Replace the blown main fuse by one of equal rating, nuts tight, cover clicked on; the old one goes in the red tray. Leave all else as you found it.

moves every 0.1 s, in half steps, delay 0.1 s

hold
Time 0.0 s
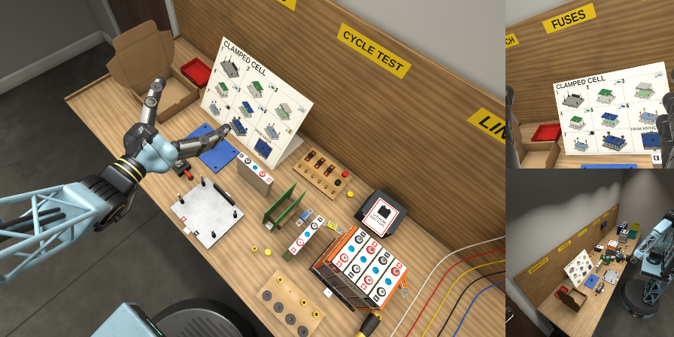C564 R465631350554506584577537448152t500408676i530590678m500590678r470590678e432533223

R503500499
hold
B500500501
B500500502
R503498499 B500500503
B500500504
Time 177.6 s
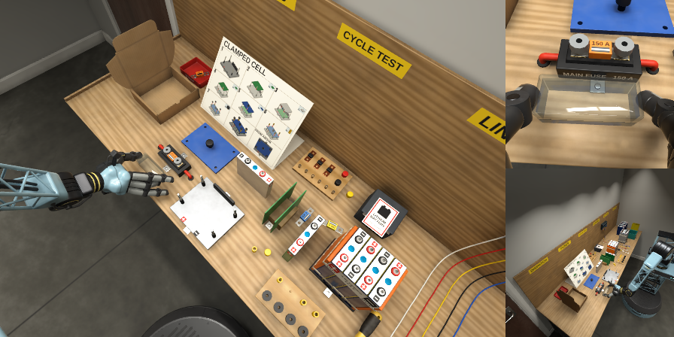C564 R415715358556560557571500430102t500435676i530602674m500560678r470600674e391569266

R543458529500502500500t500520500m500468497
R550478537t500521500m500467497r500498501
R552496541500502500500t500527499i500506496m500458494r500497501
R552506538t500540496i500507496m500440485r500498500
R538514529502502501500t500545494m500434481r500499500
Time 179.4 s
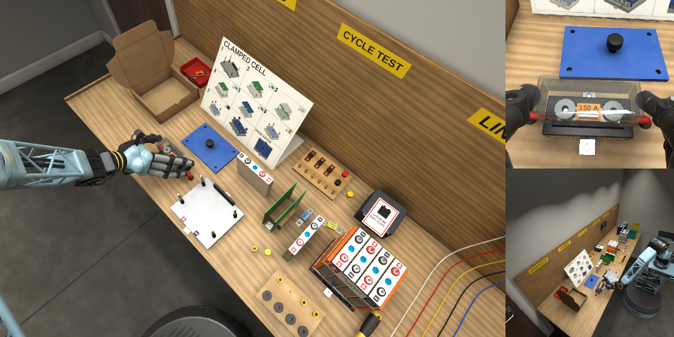C564 R432710370557560556570500428100t500436676i530606672m500560678r470594676e399570271

R501514498
R501526498
R500534500
R498528499
R499518497
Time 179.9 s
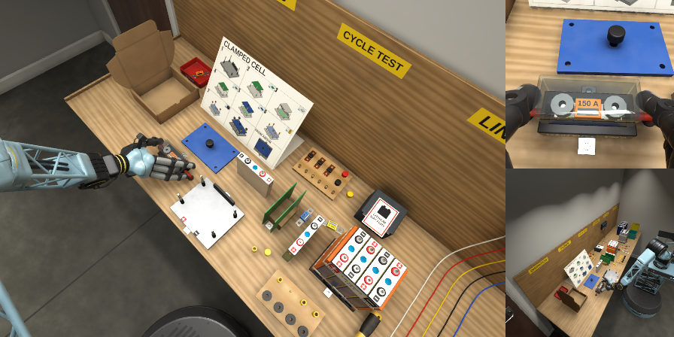C564 R432717370557560556570500428100t500436676i530606672m500560678r470594676e397574274

R500506500498498499500
hold
hold
hold
R501504498
R501508498
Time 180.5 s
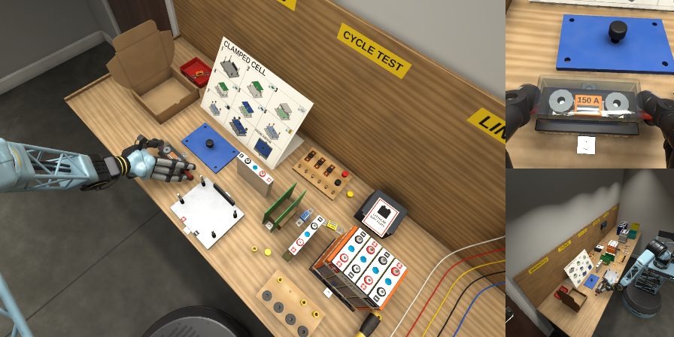C564 R432718370557560556570500429100t500436676i530606672m500560678r470594676e397575275

R500510500
R500508500
R498508499
R500510500
R500512500
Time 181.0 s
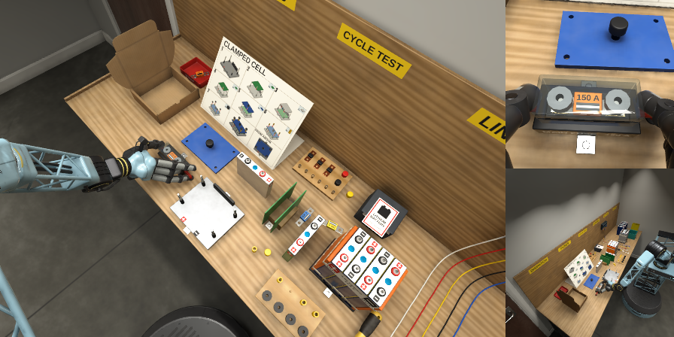C564 R432719370557560556570500429100t500436676i530606672m500560678r470594676e397577276

R500514500
R500516500499500502500
R500514500
hold
hold
R500504500
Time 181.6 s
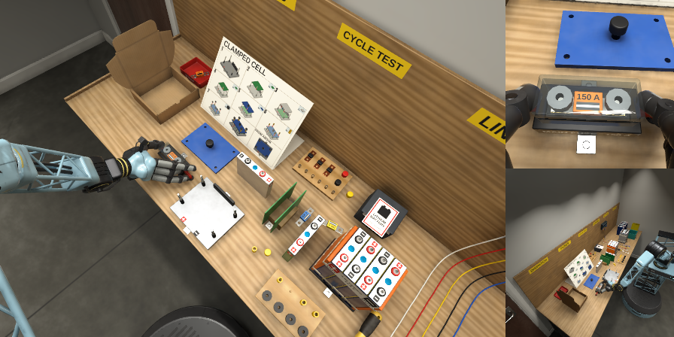C564 R432720370557560556570500429100t500437676i530606672m500560678r470594676e396577276

R500496500
R500496500
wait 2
Rt500523499i500501499m500464496
Rt500499500i500501500m500500501
hold
R500498500502498501500i500502499m500501500
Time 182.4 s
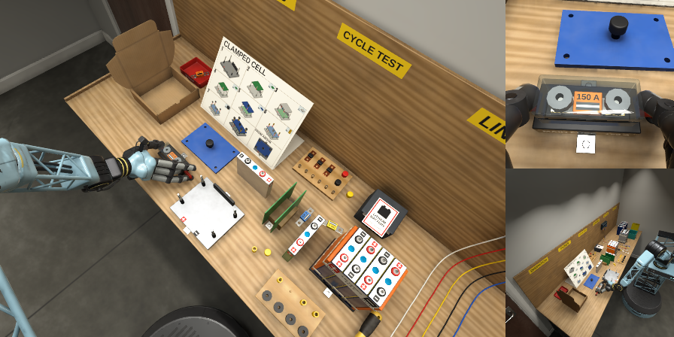C564 R432719370557560556570500429103t500435676i530605673m500562678r470594676e397576275

Rt500500501
Rt500499501m500500499r500502499
Rt500494501i500503498m500504500r500506498
Rt500490500i500510493m500510500r500517491
Ri500513490r500518490
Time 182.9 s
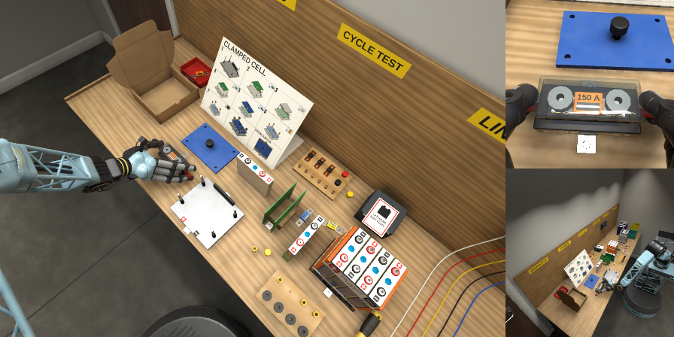C564 R432719370556560557571500429111t500431677i530607671m500565678r470598674e397576275

Ri500512490m500505500r500516490
R500498500t500495499i500511491m500503500r500517488
R500486500t500499499
R498472499t500499500i500508493m500498501
R496454495500502500500t500502500m500501500
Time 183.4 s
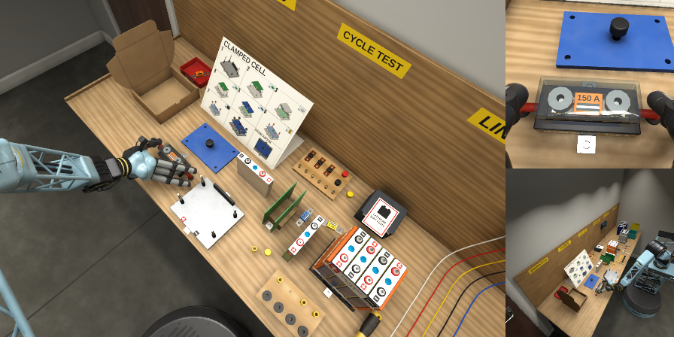C564 R432716370556560557571500429127t500423676i530622659m500573678r470624657e397574274

R491440492i500503497
R482430483m500501499
R474426475
R472432474i500504496
R475442476
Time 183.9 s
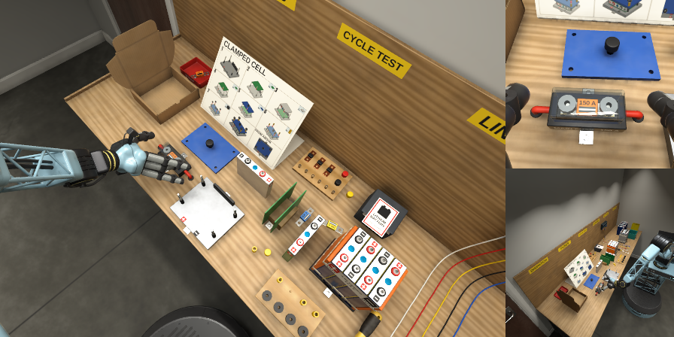C564 R427700366556560556570501429126t500424676i530622660m500573678r470625657e400561262

R484458481
R488470489
R493486495
R497496498
hold
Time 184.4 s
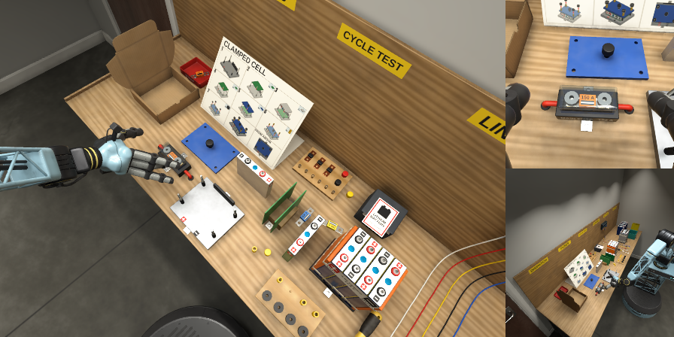C564 R424692362557560556570500429125t500424676i530622659m500573678r470625657e400556256

hold
hold
hold
hold
hold
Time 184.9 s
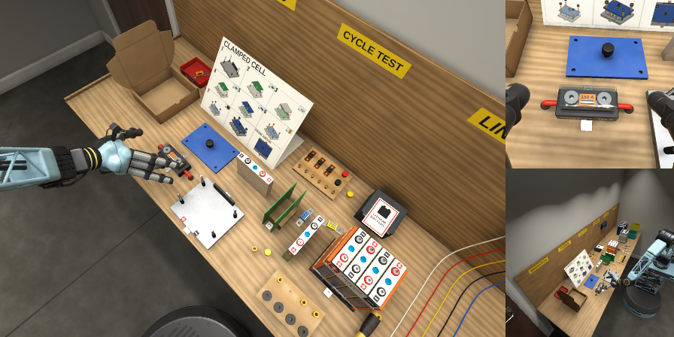C564 R424692362557560556570500429125t500424676i530622659m500573678r470625657e400557256

hold
hold
hold
hold
hold
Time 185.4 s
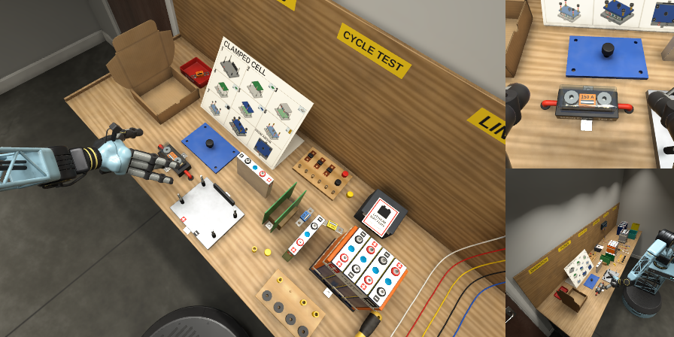C564 R424692362557560556570500429125t500424676i530622659m500573678r470625657e400557256

done
